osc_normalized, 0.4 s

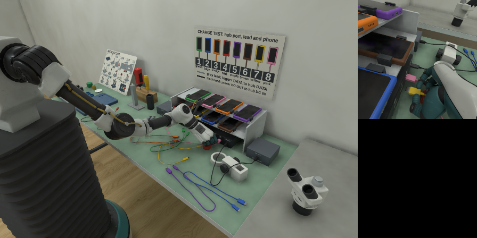R 433 -652 768, 39 -20 -90, -44 -90 0, 5, tips 18 33 107, 19 59 109, 7 46 63, -10 43 55, -23 42 51. Base. Camera -414 -863 1442, 78 35 -52, 39 -92 -4

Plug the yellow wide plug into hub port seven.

[0.054, -0.015, 0.008, -0.042, 0.010, 0.107, 1.00, 0.000, 0.000, 0.000, 0.000, 0.000, 0.000, 0.000, 0.000, 0.000, 0.000, 0.000, 0.000, 0.000, 0.000, 0.000, 0.000, 0.000, 0.000]
